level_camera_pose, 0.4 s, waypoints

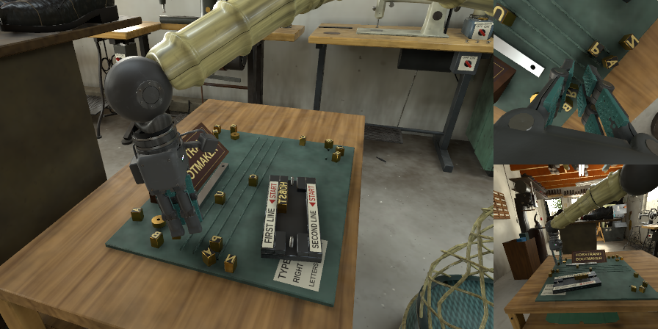R -106 370 450, 17 98 2, 6 1 -100, 17. Base. Camera 432, 0 50 86, 100 0 0
R474593362517598502506501400017 B500500500

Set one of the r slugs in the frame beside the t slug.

R488584365515599492454500411011
